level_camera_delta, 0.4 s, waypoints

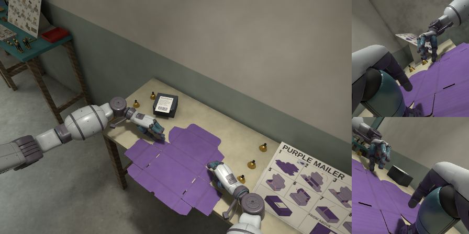R 194 970 527, -25 78 57, -34 -62 71, 23, tips 19 27 154, 23 86 154, 8 54 93. L -58 969 715, 57 79 -23, -73 61 31, 24, tips 20 -26 154, 22 -86 155, 8 -54 93. Base. Camera 1809, 2 75 66, 100 -3 0

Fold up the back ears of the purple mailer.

R496496504500500501488t509507499i500500500m500500500 L505495496499500500487t505489499i500501499m500500500
